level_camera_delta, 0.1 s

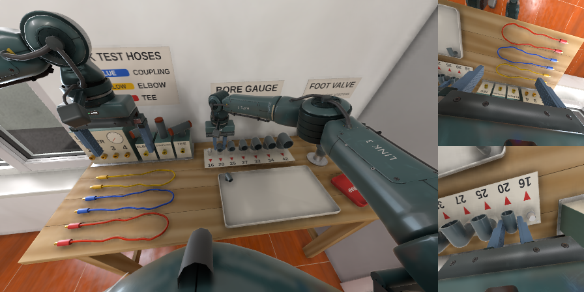R 3 421 478, 0 100 1, -99 0 -10, 26. L -224 232 256, 0 100 0, -99 0 -11, 110. Base. Camera 480, 0 66 75, 100 0 0

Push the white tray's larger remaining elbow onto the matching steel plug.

R500499500500500500508 L500500500 B500500500
